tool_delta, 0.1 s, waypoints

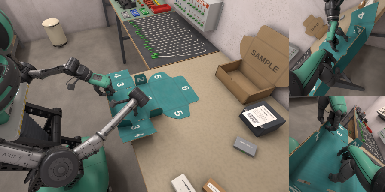R -77 677 503, 1 100 1, -26 -1 97, 47, tips 16 4 123, 15 90 125, 6 44 74, -10 40 65, -22 39 59. L -206 647 557, 14 99 0, -99 14 5, 0, tips 19 -35 106, 19 -53 107, 6 -45 63, -10 -43 56, -22 -42 51. Base. Camera 693, -3 76 65, 100 4 0

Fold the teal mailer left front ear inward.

R501499511501500499499t496502500i501500500m500500500r500500500l500500500 L504511488514500501501t500501500i500499500m500501500r500501500l501501501 B500500500
